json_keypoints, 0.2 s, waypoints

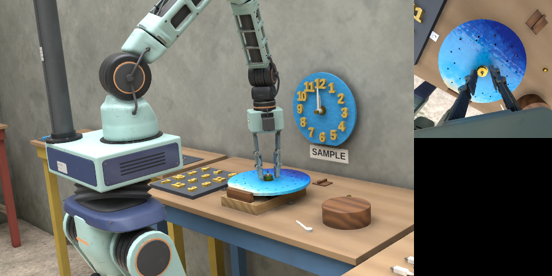R 462 -13 83, -1 -1 -100, 83 -55 0, 34. Base. Camera -623 -1126 535, 60 77 -21, 77 -63 -8
{"arm": {"points": [462.7, -12.6, 203.4, 439.3, 1.6, 83.5, 484.5, -28.5, 83.4]}, "base": [0.0, 0.0, 0.000]}

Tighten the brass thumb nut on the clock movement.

{"arm": {"points": [461.1, -13.0, 203.4, 434.0, -9.9, 83.5, 488.0, -16.2, 83.4]}, "base": [-0.1, -0.2, 0.000]}
